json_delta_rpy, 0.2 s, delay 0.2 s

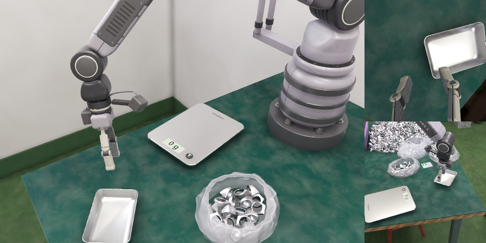R 529 -87 848, 3 26 -96, 56 79 23, 40. Camera 695 412 1329, -45 -65 -61, -83 56 0

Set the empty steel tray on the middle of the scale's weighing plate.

{}
